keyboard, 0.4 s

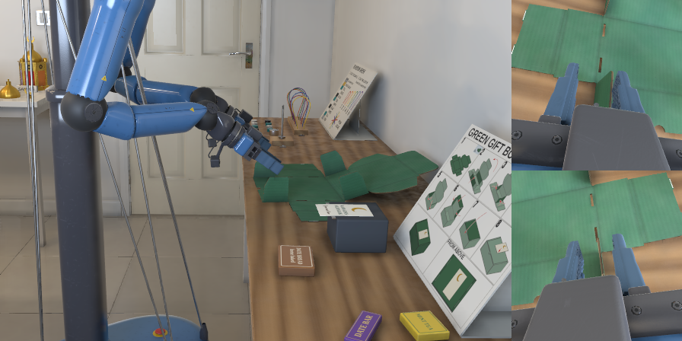R 62 402 1507, 81 58 9, 11 0 -99, 35. L 36 403 1750, 81 58 8, 10 0 -99, 40. Base. Camera 1304, 1 27 96, 100 -2 0

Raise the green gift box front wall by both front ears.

R> a1 w3 l1 z5 L> d1 r1 s2 l1
